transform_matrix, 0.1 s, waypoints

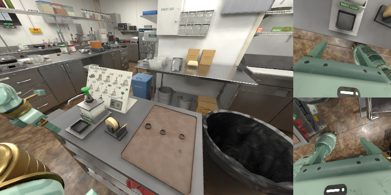R 354 -446 298, 0 0 -100, 0 -100 0, 110. L 183 576 141, 27 4 -96, 12 -99 0, 94. Base. Head 31 34. Camera 159 46 498, 71 43 -56, 52 -85 0
right matrix: 1.000 0.000 0.000 0.354 0.000 -1.000 0.000 -0.446 0.000 0.000 -1.000 0.298; gripper: 0.110
left matrix: 0.956 0.124 0.265 0.183 0.118 -0.992 0.038 0.576 0.268 -0.005 -0.963 0.141; gripper: 0.094
base: 0.000 0.000 0.000
head: 0.549 0.593

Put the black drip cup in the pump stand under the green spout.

right matrix: 1.000 0.000 0.000 0.355 0.000 -1.000 0.000 -0.446 0.000 0.000 -1.000 0.297
left matrix: 0.959 0.124 0.256 0.175 0.119 -0.992 0.032 0.576 0.258 0.000 -0.966 0.149
head: 0.547 0.593
